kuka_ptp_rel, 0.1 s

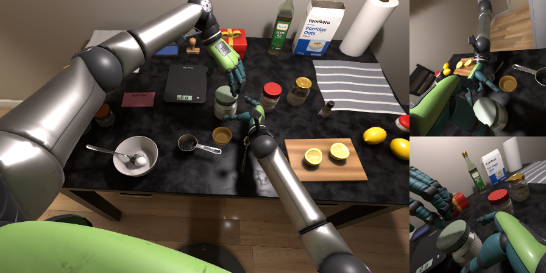R joints 24 4 -46 73 -18 -24 114, 624 105 72, 36 82 -45, 92 -40 0, 96, tips 15 -12 123, 24 104 125, 6 106 125, -10 40 65, -21 39 59. L joints 68 25 -64 48 103 -89 -91, 624 170 168, 0 -1 -100, 33 94 -1, 96, tips 16 9 124, 21 -104 125, 4 -104 126, -13 -103 122, -28 -102 103. Camera 114 26 687, 49 20 -85, 37 -93 0

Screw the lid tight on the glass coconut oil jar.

R: PTP_REL {A1 -0.27, A2 2.83, A3 -0.35, A4 4.71, A5 2.62, A6 -2.41, A7 -0.97}
L: PTP_REL {A1 -0.57, A2 3.53, A3 0.94, A4 6.19, A5 0.70, A6 -0.44, A7 3.02}
